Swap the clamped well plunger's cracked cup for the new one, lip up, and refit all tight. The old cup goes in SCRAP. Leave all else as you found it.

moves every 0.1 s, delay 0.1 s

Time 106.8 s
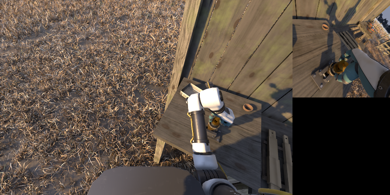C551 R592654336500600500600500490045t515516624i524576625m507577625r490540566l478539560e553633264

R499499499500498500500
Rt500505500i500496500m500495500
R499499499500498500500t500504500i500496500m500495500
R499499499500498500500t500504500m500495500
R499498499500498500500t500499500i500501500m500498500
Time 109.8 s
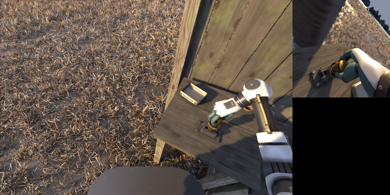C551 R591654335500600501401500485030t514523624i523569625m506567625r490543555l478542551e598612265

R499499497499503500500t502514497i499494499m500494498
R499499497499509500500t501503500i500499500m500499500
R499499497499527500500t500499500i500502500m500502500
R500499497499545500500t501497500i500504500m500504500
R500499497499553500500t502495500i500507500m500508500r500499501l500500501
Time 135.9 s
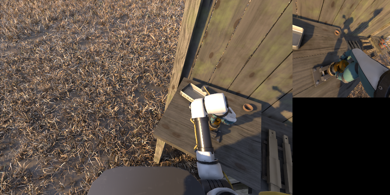C551 R592653336500600499594501533031t516523624i524570625m506569625r490540563l478539557e556635257

R499498500501440500500r500500497l501501498
R499498500501441500500l500500498
R499498500500443501500i499489497m500489496r500500497l500500498
R498498500500444501500
R498498500500448501500r500501497l500501498
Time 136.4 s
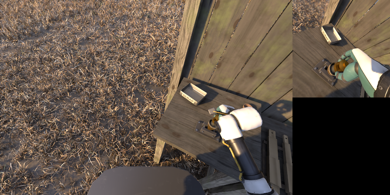C550 R591653336501600499521501598031t516523624i524570626m506569625r491540559l479540554e589625235

R498498499500452501500
R498498499500455501500
R499499500499457501500r499501499l500501499
R499499500499457501500
R499499500500455501500
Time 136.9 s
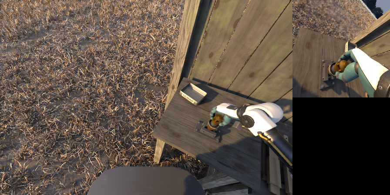C551 R591653336501600499444501583031t514523624i524569625m506569625r490541557l478541552e613601236

R499498499500453501500t503521494r500501499l500500499
R499498499500451501500
R498498499500446500500
R498498499500444500500
R498498499499458500500
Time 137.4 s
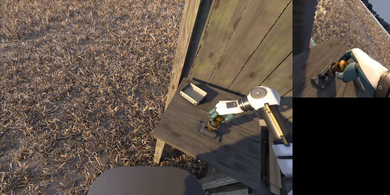C551 R591653336500600500401500514031t515523624i524569625m506569625r490542556l478542551e606609255

R498498499499479500500
hold
R499498498500500500500
hold
hold
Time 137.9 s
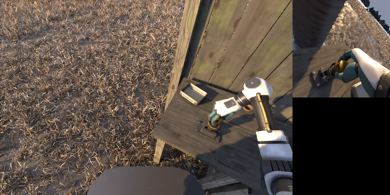C551 R591653336499600499401499485031t516522624i524569625m506568625r490542556l478542551e598612266

R498498498500503499500t501514497i499494499m500494498
R498498498500509499500t500503500i500499500m500499500
R499499498500527499500t500499500i500502500m500502500
R500499499500546499500t501497500i500504500m500504500
R501499498500554499500t501495500i500507500m500508500r500500501l500500501
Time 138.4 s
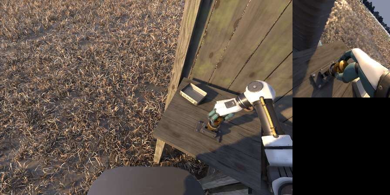C551 R591653335500600499400500508035t515520625i524570625m506570625r490542556l478542551e601611262

R501498499501554499500t500496500i500506500m500508500r500500503l500499504
R499498500501551500500t499499500m500505500r500499504l500499503
R498498501501548500500m500501500r500498506l501498505
R497498501501545500500m500499500r500500504l501500503
R497498501501544500500r500500504l500500503
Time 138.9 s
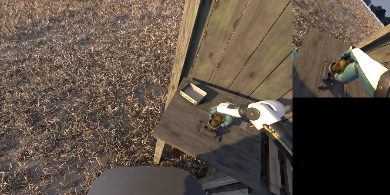C550 R591653336500600498442501581045t515517624i524577625m506578625r490541562l478540556e614601240

R498498501501545500500l500500502
R499499500501547499500r500500502
R499499500501550499500r500500502
R498499501500554499500r500499501l501500501
R498498501500556499500r500499501
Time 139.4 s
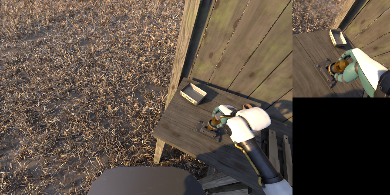C550 R591653336499600500519500598045t515517624i524577625m506577625r490541565l478540558e599617233

R498499501499557498500
R499499500499558498500l500499501
R499499500499560499500
R499499500499561499500
R499498501499559499500
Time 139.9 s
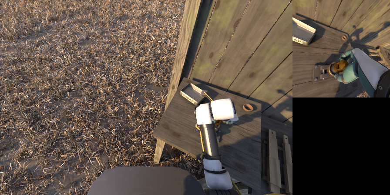C551 R592653336499600500593501537045t515517624i524577625m506577625r490540566l479539560e561635250

R499498501499542499500
R499497500499521499500
hold
hold
hold
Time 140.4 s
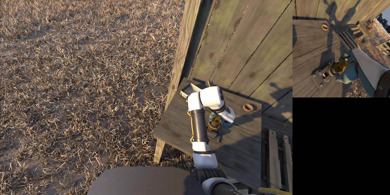C551 R592653336500600500599500490045t515517624i524577625m506577625r490540566l479539560e553633264

R499499499500499500500t500505500i500495500m500495500
R499499500500498500500
R499499499500498500500t500505500i500495500m500495500
R499498499500498500500t500505500i500495500m500495500
R499498499500498500500i499500500m500495500
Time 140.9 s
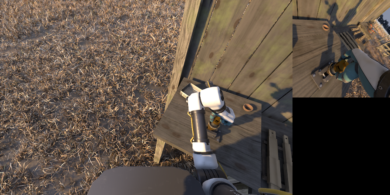C551 R592653335500600500600500492035t515522625i524572626m506572625r490540566l479539560e553633264

R499498499500497500500t500502499i499498499m500499499
Rt500507498i499495499m500497498r500500499l500501498
R498499499500498500500t500510498i500493499m500496498r500500497l501500497
R499498499500498500500l501501497
R499498499500494500500t500510498r500500497l501501497
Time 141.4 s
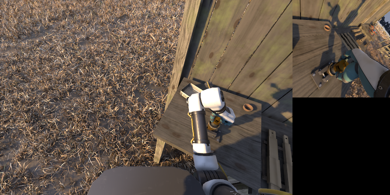C551 R591653335500600499600500496033t516523624i524571625m506570625r490540564l479539558e553633263

R499498499500477500500i499494499m500495499r500500497
R499498499500457500500r500500497l500500498
R499498499501445500500
R499498499501442500500t499511498i499494499r500500497l500500498
R499498499501442500500t499512497i499493498m500494498l500501498
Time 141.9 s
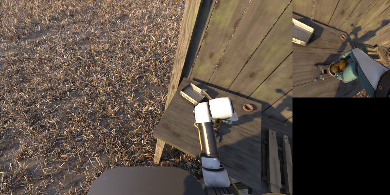C551 R592653335500600499585500552032t516523624i524571626m506570625r490540560l479540554e560635252

R499498500500442500500t499513497i499492498m500493498r500501497l500501498
R498498500500443501500l500501498
R498498499500445501500
R498498499500448501500r499501499l500501499
R498498499500451501500
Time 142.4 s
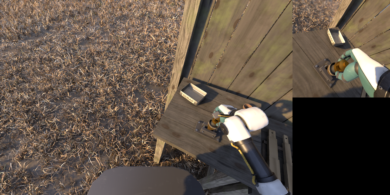C551 R591653336501600500506500600031t515524624i524571625m506571625r490541557l478541551e596620233

R498498499500453501500
R498498499499455501500r500502499
R499498499499456501500
R499498499499455501500
R499497499500454501500t502511498i499494499
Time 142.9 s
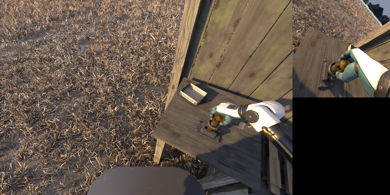C551 R591653335501600499433501574031t514524624i524570625m506571625r490543556l478542551e614600238

R498497499500452501500
R498497500500454501500t502512498i499493499
R498496500499460501500t503513497
R498495499499466500500i499495499
R498494499500474500500
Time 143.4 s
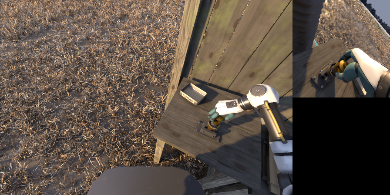C551 R591652335499600499400499509031t514523624i524569625m506570625r490543556l478542551e605609257

R499493499500483499500
R500491499500490499500
R500491499500495499500
R500491499
hold
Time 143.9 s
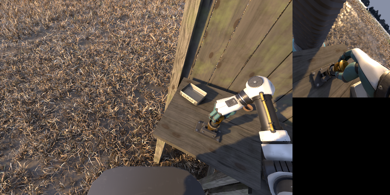C551 R591650335500600500401500485031t515523624i524570625m506570625r490543556l478542551e600611266

R499495499500500500500
hold
hold
R506490506500508500500
R513483514500515500500
R519486520500520500500
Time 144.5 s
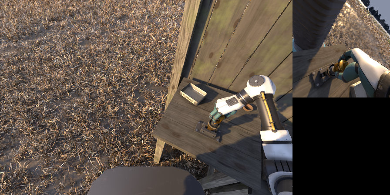C551 R592648336500600499401500488031t515523624i524570625m506570625r490543556l478542551e600610266

R520497522500520500500
R520508521500520499500
R518516520500521499500
R514522516500520499500
R512525513501520499500
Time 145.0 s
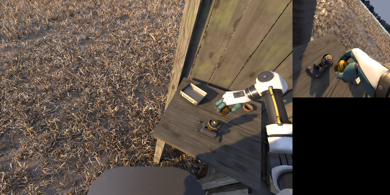C551 R601648347500600499403500523031t515523624i524570625m506570625r490543556l478542551e601607270

R510527511501520499500
R508529509501520499500
R506531507500520500500
R505532505500520500500
R503532503501520499500
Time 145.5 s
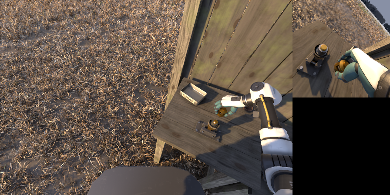C551 R607663353499600499416500554031t515523624i524570625m506570625r490543556l478542551e598610270

R501532501501520499500
R500530500501518499500
R500528500500516499500
R499521499500510499500
R498513499
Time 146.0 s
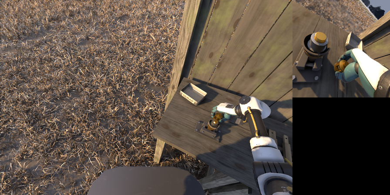C551 R608680354500600499438501578031t515523624i524570625m506570625r490543556l478542551e594616266

R499506499
hold
R499499499t500513497i499494499
hold
hold
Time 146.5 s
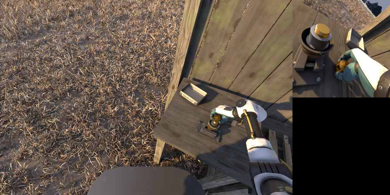C551 R609684354500600499441501581031t516523624i524570625m506570625r490543556l478542551e592617266

R499500499500501500500t500507499i499497499m500497499
Rt501500500i500501500m500499500
R499499500500502500500t500498500i500502500m500502500
R499498500500502500500t500496500i500504500m500504500
R499489500t500490500i500511500m500511500r500499502l500499501
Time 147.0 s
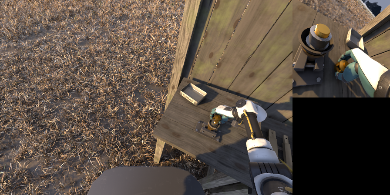C551 R609684354500600499442501581034t516521624i524571625m506571625r490543556l478542551e592617266

R499477499t500489500i500511500m500512500r500496503l501498505
R499462499500501500500t500493500m500508500r500499505l500499503
R499455499499502502500r500499503l501499505
R500457500496505507500r500501505l500499504
R501464500493509512500
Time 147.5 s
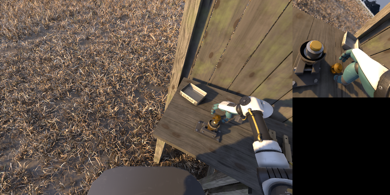C551 R608672354499600499444500583057t515511624i524583625m506583625r490541560l478540555e597615262

R501470499491511515500r500501503l500499502
R501471498492512515500r500500502l501500501
R501471496493512515500l501500501
R500472494493512516500r500499501
R500472492494512516500r500499501
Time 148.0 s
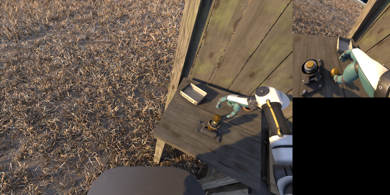C551 R608657353475596489460500591057t515511624i524583625m506583625r490541565l479539559e604608262

R499473490495512517500
R499475486495512517500
R498478482496512517500
R497483478497512516500
R496491475498512516500
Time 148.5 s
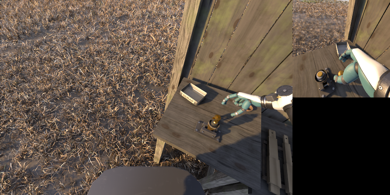C551 R607644348447584488479500598057t515511624i524583625m506583625r490540566l479539559e614598254

R495502474498512517500
R496512476499512518500
R496519480500512518500
R498521485500511516500
R498515491500507510500
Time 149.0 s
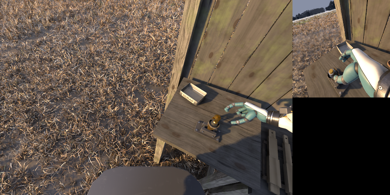C550 R605646337424565500500500600057t515511624i524583625m506583625r490540566l479539559e622586242

R498506496500503505500
hold
hold
hold
hold
hold
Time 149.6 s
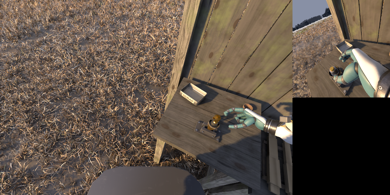C551 R605650335418557505506500600057t515511624i524583625m506583625r490540566l479539559e621588240

Rt500498501i499503501m500495498
Rt500491501i496511501m499482489
Rt500483500i495516500m499464469
Rt500481498i494514499m500468461
Ri495511497m501483465
Rm501496481
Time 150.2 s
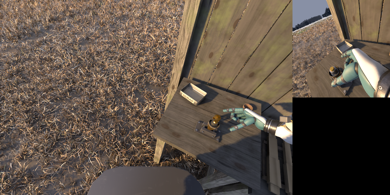C551 R605650335418557505506500600067t515491624i518601625m505545588r490540566l479539559e621588240

Ri498503499m500499492
Rm500500497
hold
R495500500t500509501i500488502
R487506501t500511501
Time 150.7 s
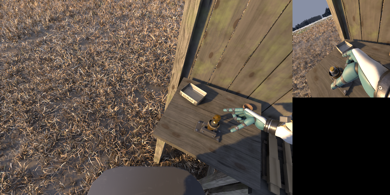C551 R605650335418557505506500600070t515489623i515605624m506544574r490540566l479539559e621588240

R480511502t500514501i500486501
R476514502t500512500i500489500
R477513502t500512500i500490500
R480512501t500512500i500490500
R485508501t500503500i500498500
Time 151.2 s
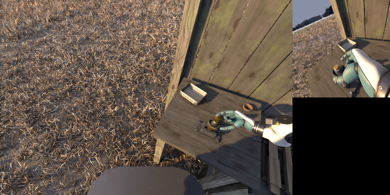C551 R595656336418557505506500600039t515509625i515584626m506544574r490540566l479539559e618595238

R491504500t500500499i500499500
R495501500t500502500i500497500
Rt500504500
Rt500502500
Rt500508499i500492499m500500498r500500498l500500499
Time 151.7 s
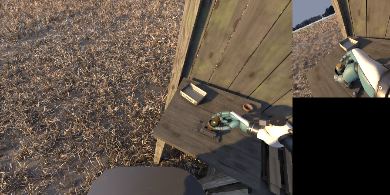C551 R592658336418557505506500600031t515515624i515578626m506544574r490540566l479539559e616598238

Rt500501500i500498499m501500500r499500500l500500501
Rt500502500i500496500m500500501r500500501
Rt500503500i500496500m500500501r500500501l500500501
R500499501t500504500i500496500
Rt500504500i500495500
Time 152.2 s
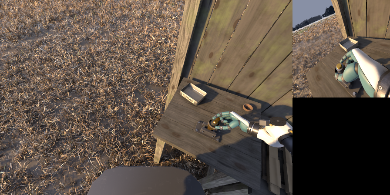C551 R592658336418557505506500600023t515520624i515571625m506543574r490540566l479539560e616598238

Rt500504500i500496500
Ri500496500
Rt500504500i500495500
Ri499500500
Rt500501500i500498499
Rt500505499i501492498m500500499r500500499l500500499
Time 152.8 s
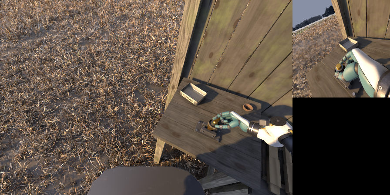C551 R593658336418557505506500600016t515524624i515568626m506543574r490540566l479539560e616599238

Rt501511498i502487497m500500497r500500497l501500497
Rt501513497i502485496
R499498499m500500497r500500497l501501497
R499492499t501514497i502485496m500500497r500500497l501500497
R498483499m500500497r500500497l500500498
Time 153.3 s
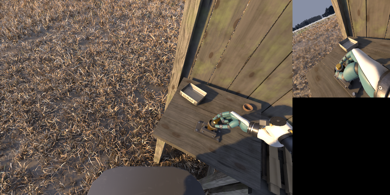C551 R593658336418557505506500600014t515526624i515566625m506544571r490540563l479540556e616599238

R498477500m500500497r500500497l500500498
R499476500
R502474500500501500500m500500497r500501497l500501498
R505473501500504500500
R518483505500508500500m500500497l500501498
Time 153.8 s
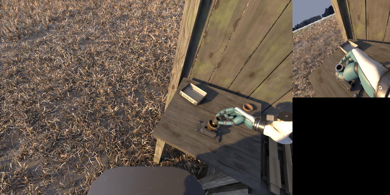C551 R593648336418557506507500600014t515526624i515566625m507544566r490540558l479540553e621588238

R534499509500512500500
R543517510500515500500m500501498r500501499l500501499
R543527510500516500500
R539534509500516500500
R536538508500515500500r499501499
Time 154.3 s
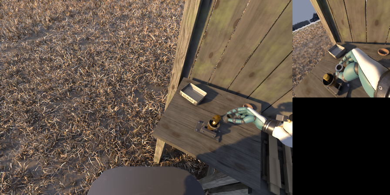C551 R611652341421557524529501596014t515526624i515566625m507545563r490542557l478542551e622587238

R532541507500516500500
R527543506500515499500
R519542505500514499500
R511538503500511499500
R505528501500507499500
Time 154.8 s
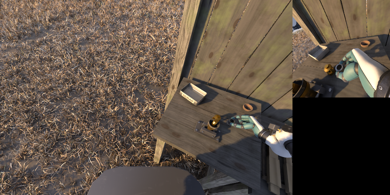C551 R625674345429557542552501586014t515526624i515566625m507545563r490542556l478542551e611605244

R501518500
R499507499
R498501499
hold
hold
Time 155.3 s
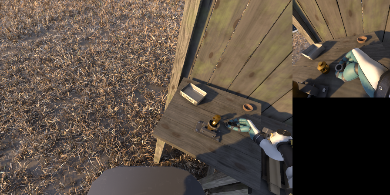C551 R626681345432557545555500584015t516526624i515566625m507545563r490542556l478542551e607609249

R499499500t501512497i501488497
R499499500499499500500t500505499i500495499
R499499500499498500500t500499500i500501500
R500498500500498500500t500497500i501503500
R505493496t500496500i501505500
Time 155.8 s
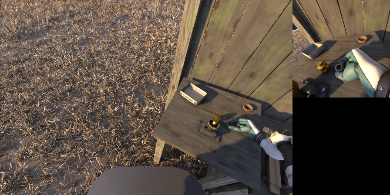C551 R627681345431558543554501584017t516524625i515567626m507545563r490542556l478542551e607609250

R512485491500499500500t499487500i500515500m500499504r500500503l500499501
R516474484500496499500t499483500i499519500m500498507r500499504l501497503
R512465481499493499500m500499507r501497504l501498505
R494460485499488498500m500500506r500499505l500499503
R472460491499483498500m500501504r500500504l500500502
